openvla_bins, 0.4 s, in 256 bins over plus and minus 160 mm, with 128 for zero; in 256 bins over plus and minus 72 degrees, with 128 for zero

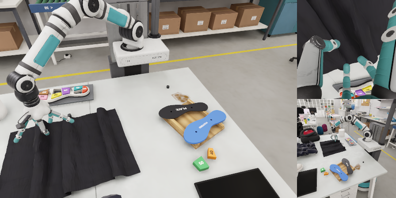R -470 127 839, -1 75 66, -48 -58 65, 57, tips 0 -37 147, 113 -37 129, 21 30 147, -21 30 147, -113 -36 129. Base. Camera 765, 2 -75 -66

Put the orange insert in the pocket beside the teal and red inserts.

221 135 122 128 118 120 103 128 128 128 128 128 128 128 128 128 128 128 128 128 128 128 128 128 128
